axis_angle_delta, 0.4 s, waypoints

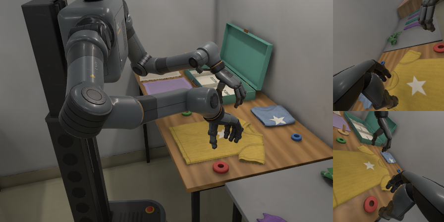R 452 -217 132, 1 0 -100, 76 65 0, 52, tips 17 13 124, 27 81 124, 6 81 125, -16 82 121. L 525 57 128, 0 -1 -100, -86 51 0, 51, tips 17 -13 124, 27 -80 125, 6 -81 125, -16 -81 121. Base. Camera 298 -1072 725, -2 88 -48, 100 0 -5

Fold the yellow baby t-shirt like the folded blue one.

right position: -3.7 9.2 -2.0; rotation: -0.01 0.00 1.00 26.9; gripper: 5.2; thumb: 0.0 0.0 0.0; index: 0.0 0.0 0.0; middle: 0.0 0.0 0.0; ring: 0.0 0.0 0.0
left position: 3.4 2.7 -1.1; rotation: 0.00 0.00 -1.00 18.9; gripper: 5.2; thumb: 0.0 0.1 0.0; index: 0.0 0.0 0.0; middle: 0.0 0.0 0.0; ring: 0.0 0.0 0.0
base: 0.0 0.0 0.0
